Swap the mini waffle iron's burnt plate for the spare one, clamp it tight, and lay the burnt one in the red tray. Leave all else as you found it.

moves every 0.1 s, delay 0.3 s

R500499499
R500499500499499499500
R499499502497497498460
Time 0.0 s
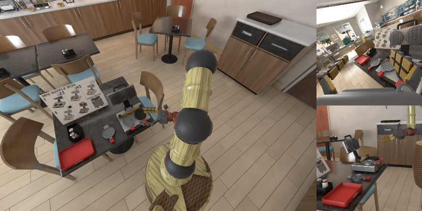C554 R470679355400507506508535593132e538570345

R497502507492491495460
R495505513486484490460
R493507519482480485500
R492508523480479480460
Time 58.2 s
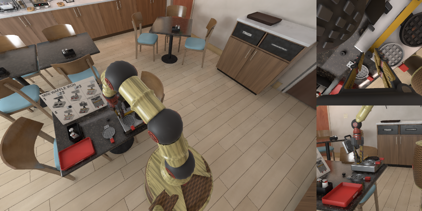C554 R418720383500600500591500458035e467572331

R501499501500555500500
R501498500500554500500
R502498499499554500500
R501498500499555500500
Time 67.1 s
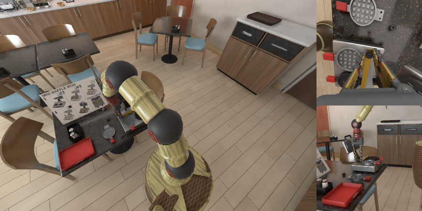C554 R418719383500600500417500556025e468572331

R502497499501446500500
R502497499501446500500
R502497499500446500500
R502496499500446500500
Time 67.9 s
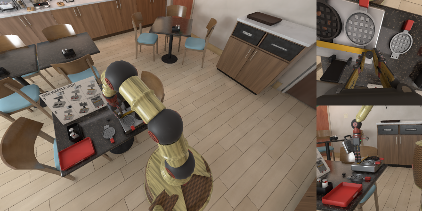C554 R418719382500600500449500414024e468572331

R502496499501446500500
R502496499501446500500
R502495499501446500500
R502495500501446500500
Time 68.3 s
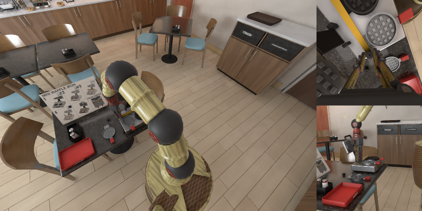C554 R418719382500600500529500404024e468572331

R502498500501446500500
R502499500500447499500
R502499500500452499500
R502499500500459500500
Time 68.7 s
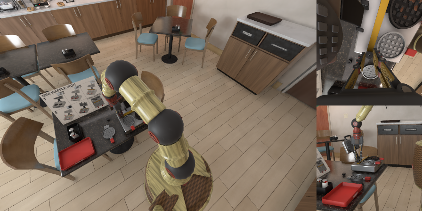C554 R418718383500600500590500456024e468571331

R502499499500475500500
hold
R502498500
hold
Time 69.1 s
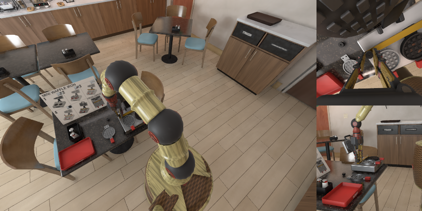C554 R418718383500600500598500521024e468572331

hold
R502495500500502500500
R502491500500506500500
R501484499500514500500
R499480499500523500500
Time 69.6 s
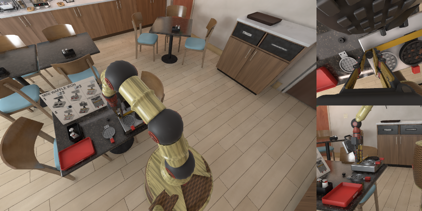C554 R418718383500600500597500524024e468572331

R494484498500534500500
R490492496499542500500
R487497495499546500500
R487500495500547500500
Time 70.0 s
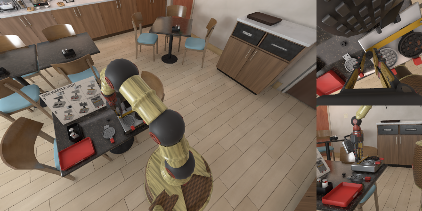C554 R417712382500600500600500497024e469568329

R487501495500548500500
R487501494500549501500
R487500494500549501500
R488501494499549501500
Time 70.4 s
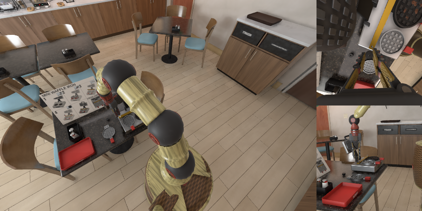C554 R411712380501600500574499433024e466570328

R487501495499549501500
R486502495499548500500
R480505496500546500500
R472511497500545500500
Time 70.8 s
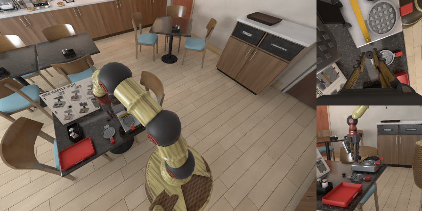C554 R405713378500600500509500400024e463572327

R461518499499543501500
R454523501499540501500
R453526501500537501500
R457527501501533501500
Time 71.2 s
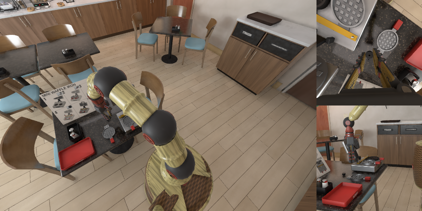C554 R394717377501600500443501418024e454580328

R469528500501524502500
R482528500500515502500
R493522500500507502500
R500515501500502501515
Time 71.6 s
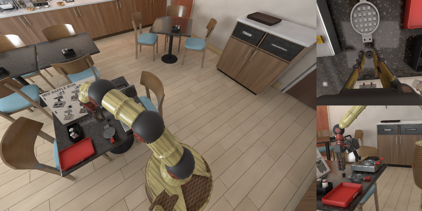C554 R375730377502600500409501458024e442597330

R502508501
R502503500
hold
hold
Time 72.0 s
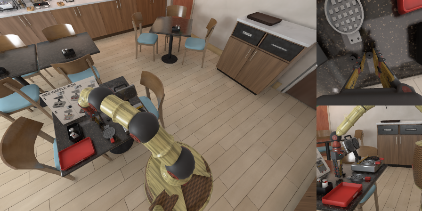C554 R371739377501600499405500468024e440604331

hold
hold
hold
hold
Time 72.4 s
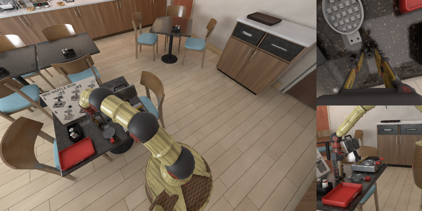C554 R371740377500600500406500467040e439604331

R501495500
R502491500500501500500
R504481500500502500500
R510471499500504500500
R523464499500511500500
R537464499500518500500
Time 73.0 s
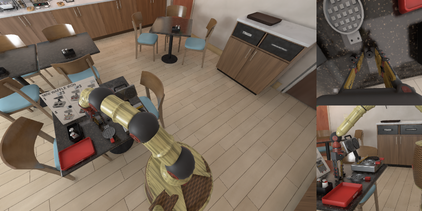C554 R372738377500600500405500468040e441601331

R545465499500522500500
R549468499499524500493
R550472502499525499500
R551476507499526499500
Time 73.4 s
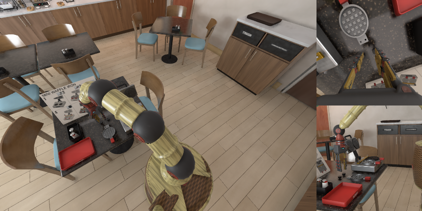C554 R383723377500600500401500488039e451584328

R551484515499528499500
R552492522499529499500
R553496526499529499500
R553497527500529499500
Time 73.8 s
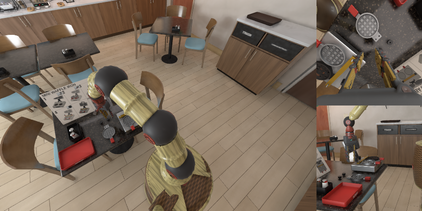C554 R404712379499600500403499526038e465570328

R552498526500529499500
R548499524500528499500
R535503519500521499500
R521507512500512499500
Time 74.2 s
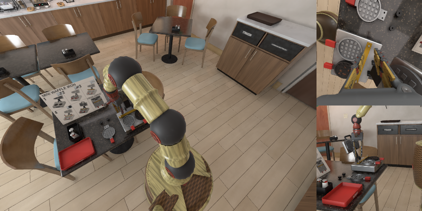C554 R426711389499600500424499565033e476567332

R509507505500505499500
R503503501
R500500499
hold
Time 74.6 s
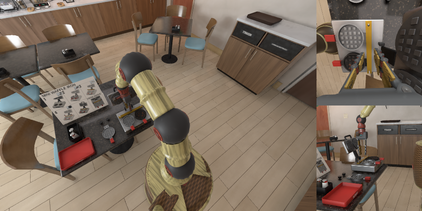C554 R438713396499600499443500582033e480567336

hold
hold
hold
hold
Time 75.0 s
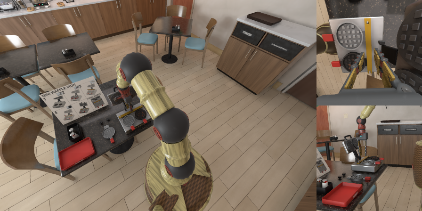C554 R439714397500600500444500583032e480568337

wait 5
R501501499
R501504499
R501511498
R501516498
R501517499
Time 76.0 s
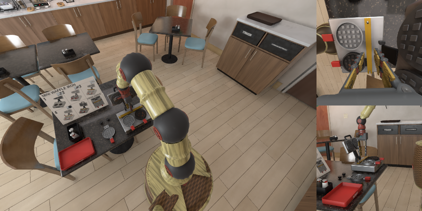C554 R439715396500600499444500583032e479569337

R501513500501500500479
R501507499
R501502498
hold
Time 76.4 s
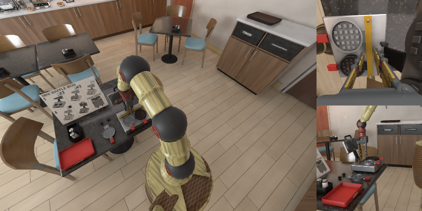C554 R439722396500600500444500583032e478573339

R501499499
hold
hold
hold
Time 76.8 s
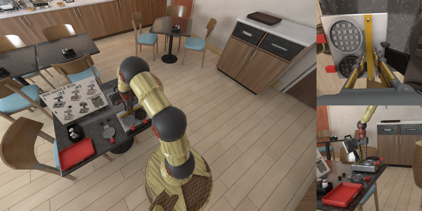C554 R439723396500600500444500583022e477573340

hold
hold
R501497499
R501494499
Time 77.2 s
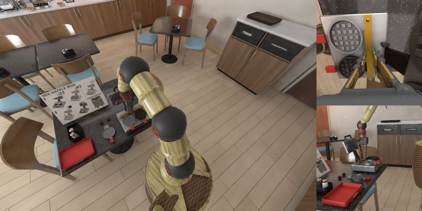C554 R439723396500600500444500583021e477573340

R501487499
R500479499
R497476497
R491477493
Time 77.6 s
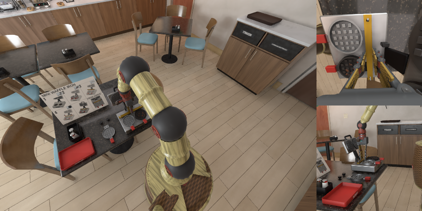C554 R439723396500600500444500583021e478573339

R479484485
R466491477
R456496468499500500500
R450497464
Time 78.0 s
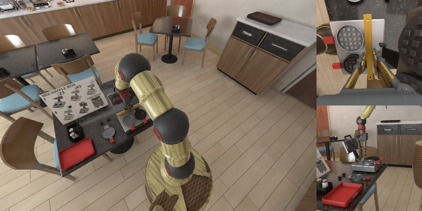C554 R434713393500600500444500583021e477567334

R450498464500497501500
R452498467500492501500
R455499472499480501500
R458500478499468501500
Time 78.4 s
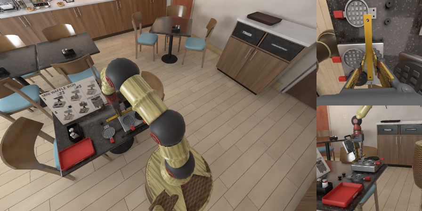C554 R414713379501600500443500582021e467569327

R459501481500460502500
R459502481500456502500
R460501481500455501500
R461502482500455501500
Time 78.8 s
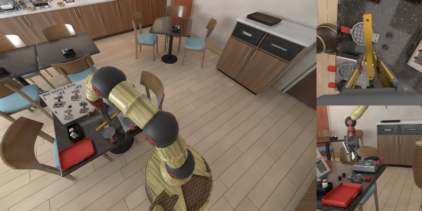C554 R397714369501600500418501557021e460572324

R461506483500456501500
R462512485500458501500
R468524489500465501500
R476533493500473501500
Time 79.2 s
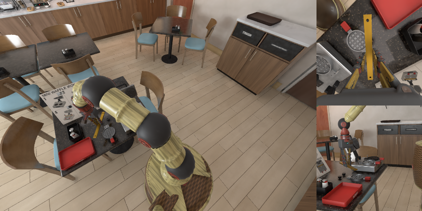C554 R377717361501600500401501484021e447581319

R488536497500484501500
R496533499501494502500
R501526500
R503519500500500501517
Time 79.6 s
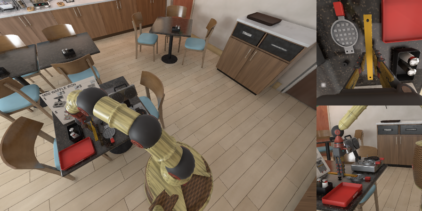C554 R366731357502600499416501445021e438594319

R502509501
R501503501
hold
hold
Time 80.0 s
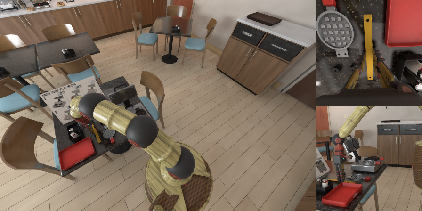C554 R365741357500600500417500444021e436601320

hold
hold
hold
hold
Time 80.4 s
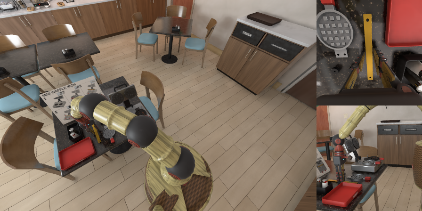C554 R365741357500600500417500444034e435601321

hold
R502498500
hold
R502498501
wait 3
R501495499
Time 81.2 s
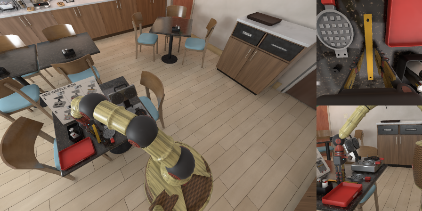C554 R365741357500600500417500444038e435601321

R502490499
R503478500
R507467500501500500507
R520465501501500501500
R534470501502500501500
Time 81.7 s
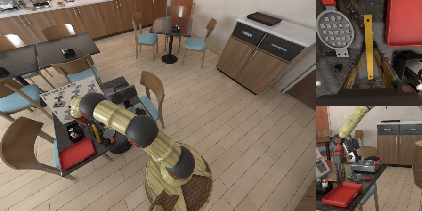C554 R366739357500600500417500444038e437598320

R545475502503501502500
R552477502503501502500
R557479502504500502500
R558479502504500502500
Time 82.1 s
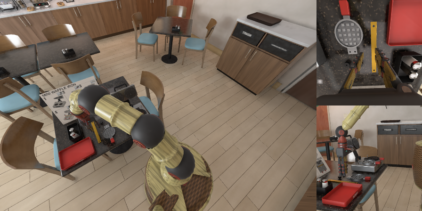C554 R376725357498600503417500444045e447581318

R557480501504500501500
R557481502504500501500
R557485504504500502500
R557488506505500502500
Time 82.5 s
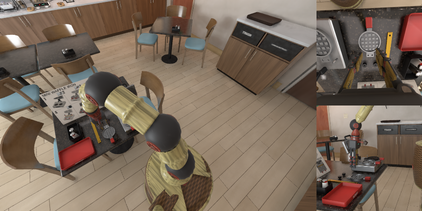C554 R399716358493599509417499444045e464566314

R558492507505500502500
R558495508506501503500
R559496509506501503500
R560495509506500503500
